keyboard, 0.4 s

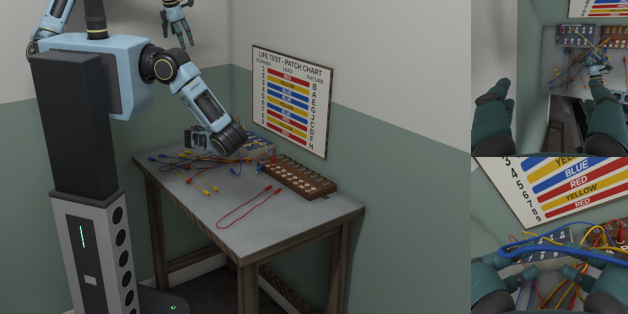R -13 721 1726, 69 22 69, 59 39 -71, 30, tips 19 -23 109, 19 23 109, -19 23 109, -19 -23 109. L -221 353 1786, 9 96 27, 59 17 -79, 112, tips 19 66 131, 19 -66 131, -19 -66 131, -19 66 131. Base. Camera 853, -1 43 90, 100 2 0

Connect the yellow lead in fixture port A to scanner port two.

R> f1 x1
